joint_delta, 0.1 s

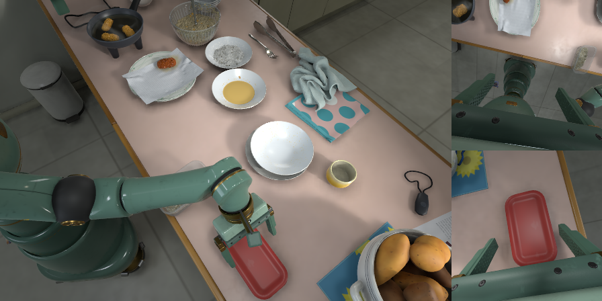R joints 43 14 27 60 2 -104 90, 504 -575 71, 1 -47 -88, -100 0 -1, 110. L joints 125 6 -95 81 -96 114 -144, 411 -23 423, 0 0 -100, 0 -100 0, 110. Torso joints 435. Camera 385 -633 697, 30 41 -86, 82 -58 1

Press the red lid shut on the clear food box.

R492514495472500535496500
